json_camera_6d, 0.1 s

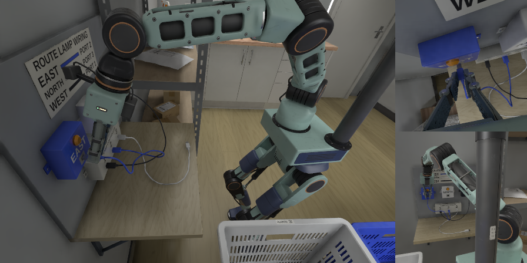R -240 48 464, -43 76 50, -7 -57 82, 15. Base. Camera 1426, 7 -78 -62
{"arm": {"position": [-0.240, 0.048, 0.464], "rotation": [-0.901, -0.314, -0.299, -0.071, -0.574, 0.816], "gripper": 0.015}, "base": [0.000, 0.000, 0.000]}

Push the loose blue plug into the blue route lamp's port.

{"arm": {"position": [-0.248, 0.049, 0.464], "rotation": [-0.899, -0.316, -0.302, -0.071, -0.578, 0.813], "gripper": 0.000}, "base": [0.000, 0.000, 0.000]}
